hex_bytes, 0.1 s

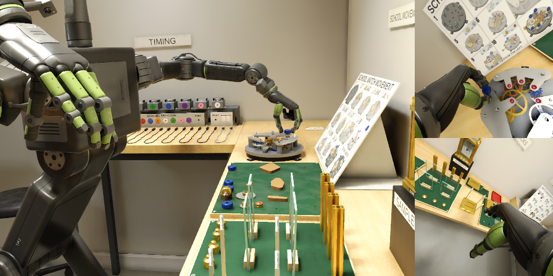R -178 89 472, 0 100 0, 93 0 -36, 96, tips 15 -12 123, 21 106 124, 4 106 125, -13 107 122, -28 104 102. L 267 276 1342, 0 100 0, -99 0 16, 24, tips 15 -27 125, 23 -66 125, 6 -66 125, -10 -40 62, -22 -39 56. Base. Camera 344, -1 21 98, 100 5 0

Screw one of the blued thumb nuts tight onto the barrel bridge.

8008008008008008000008008008008008008008008008008008008008008008008058037FB7FF803601C15800800800800800800800800800803802813800800800800800800
